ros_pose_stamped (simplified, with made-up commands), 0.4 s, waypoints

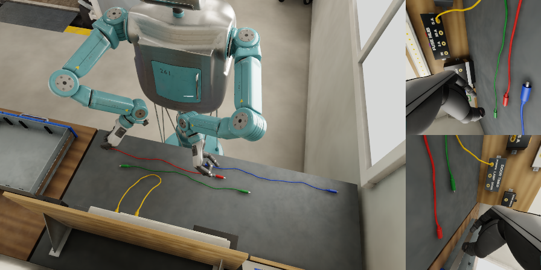R 365 -267 940, 3 -80 -59, 100 5 -2, 16, tips 15 25 124, 16 69 126, 6 43 74. L 380 220 936, 9 80 -60, -99 12 2, 17, tips 15 -24 124, 15 -69 126, 6 -43 74. Base. Camera 840 281 1947, -51 -12 -85, -24 97 0
right_pose: {position: {x: 0.3655, y: -0.2667, z: 0.9397}, orientation: {x: 0.612, y: 0.650, z: -0.317, w: 0.321}}
right_gripper: {position: 0.0162}
right_thumb: {thumb_x: 0.0151, thumb_y: 0.0248, thumb_z: 0.1243}
right_index: {index_x: 0.0156, index_y: 0.0686, index_z: 0.1257}
right_middle: {middle_x: 0.0064, middle_y: 0.0433, middle_z: 0.0739}
left_pose: {position: {x: 0.3803, y: 0.2200, z: 0.9365}, orientation: {x: -0.590, y: 0.671, z: 0.303, w: 0.330}}
left_gripper: {position: 0.0170}
left_thumb: {thumb_x: 0.0153, thumb_y: -0.0243, thumb_z: 0.1244}
left_index: {index_x: 0.0154, index_y: -0.0694, index_z: 0.1256}
left_middle: {middle_x: 0.0063, middle_y: -0.0432, middle_z: 0.0744}
base: {forward: 0.0000, left: 0.0000, turn_left: 0.000}

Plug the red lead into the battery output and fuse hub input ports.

right_pose: {position: {x: 0.3537, y: -0.2732, z: 0.8964}, orientation: {x: 0.640, y: 0.625, z: -0.324, w: 0.308}}
right_gripper: {position: 0.0160}
right_thumb: {thumb_x: 0.0151, thumb_y: 0.0249, thumb_z: 0.1243}
right_index: {index_x: 0.0155, index_y: 0.0684, index_z: 0.1257}
right_middle: {middle_x: 0.0064, middle_y: 0.0433, middle_z: 0.0738}
left_pose: {position: {x: 0.3696, y: 0.2310, z: 0.8947}, orientation: {x: -0.614, y: 0.649, z: 0.315, w: 0.320}}
left_gripper: {position: 0.0167}
left_thumb: {thumb_x: 0.0156, thumb_y: -0.0247, thumb_z: 0.1244}
left_index: {index_x: 0.0152, index_y: -0.0694, index_z: 0.1256}
left_middle: {middle_x: 0.0065, middle_y: -0.0432, middle_z: 0.0748}
base: {forward: 0.0001, left: 0.0000, turn_left: 0.000}
